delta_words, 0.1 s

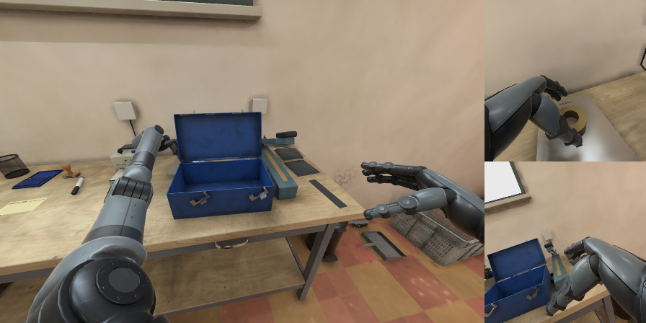R 262 211 259, -72 47 52, 44 -27 86, 96, tips 17 -13 122, 29 106 123, 6 107 125, -18 107 121. L -319 399 791, 52 82 22, 12 19 -98, 84, tips 17 4 124, 28 -95 125, 6 -97 125, -17 -92 121. Camera 1349, 0 49 87, 100 0 0

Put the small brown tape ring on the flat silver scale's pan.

R left 1 L left 13 up 21 near 26 tipaway 0 open 11t500506499i500494499m500494499r499489500
